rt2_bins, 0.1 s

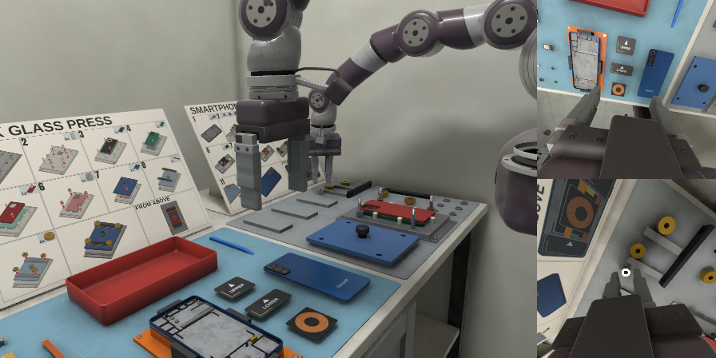R 627 -182 49, 10 -11 -99, -76 -65 -1, 26. L 369 308 175, 1 0 -100, 2 -100 0, 88. Base. Camera 38 686 322, 65 -72 -25, -75 -66 -4

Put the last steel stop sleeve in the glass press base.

0 128 128 127 128 128 128 186 128 128 128 128 128 128 15 128 128 128
